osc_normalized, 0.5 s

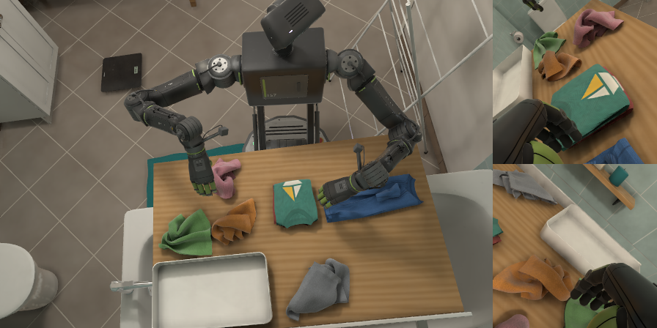R 422 -260 1024, 1 0 -100, 98 20 1, 60, tips 15 9 124, 21 84 125, 4 84 125, -13 85 122, -28 87 109. L 459 153 947, 0 0 -100, -17 99 0, 39, tips 15 -20 124, 21 -74 125, 4 -74 125, -13 -76 122, -28 -77 109. Base. Camera 861 1 2248, -37 -11 -92, -1 99 -11

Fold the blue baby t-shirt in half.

[0.001, 0.006, 0.001, 0.000, 0.000, 0.000, -0.25, 0.000, 0.000, 0.000, 0.000, 0.000, 0.000, 0.000, 0.000, 0.000, 0.000, 0.000, 0.000, 0.000, 0.000, 0.000, -0.001, 0.010, -0.070, -0.003, 0.000, 0.000, 0.17, 0.000, 0.000, 0.000, 0.000, 0.000, 0.000, 0.000, 0.000, 0.000, 0.000, 0.000, 0.000, 0.000, 0.000, 0.000, -0.001, 0.003, 0.000]
